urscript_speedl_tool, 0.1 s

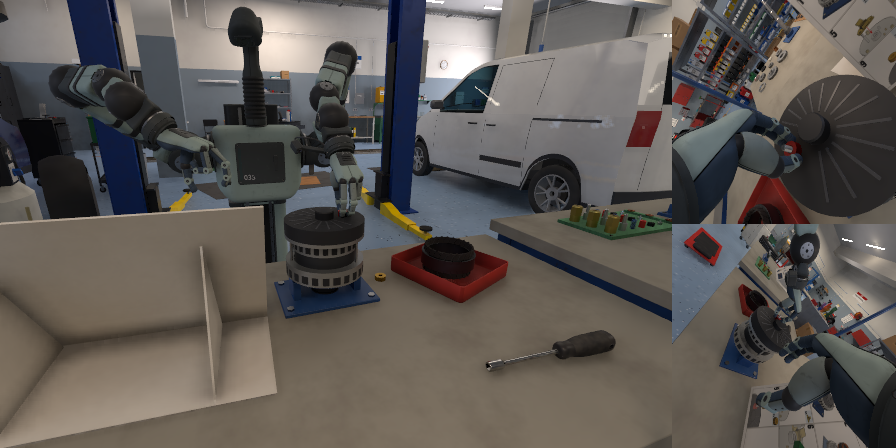R -249 143 654, 22 98 -3, 97 -22 -11, 57, tips 12 5 104, 20 74 105, 6 74 105, -8 34 55. L 16 199 661, 2 100 -2, -33 2 94, 15, tips 13 -25 104, 20 -52 105, 5 -53 105, -8 -36 46. Base. Camera 384, 0 33 95, 100 -1 0

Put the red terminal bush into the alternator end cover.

speedl(in_tool([0.000, 0.000, 0.000, 0.00, 0.00, 0.00]), a=5) # right
rq_move(74) # right
set_thumb([0.000, 0.000, 0.000]) # right
set_index([0.000, 0.000, 0.000]) # right
set_middle([0.000, 0.000, 0.000]) # right
set_ring([0.000, 0.000, 0.000]) # right
speedl(in_tool([0.000, 0.000, 0.000, 0.00, 0.00, 0.00]), a=5) # left
rq_move(254) # left
set_thumb([-0.005, 0.021, 0.004]) # left
set_index([-0.001, -0.016, 0.004]) # left
set_middle([0.001, -0.012, 0.004]) # left
set_ring([0.000, 0.000, 0.000]) # left
set_base([0.000, 0.000, 0.00])
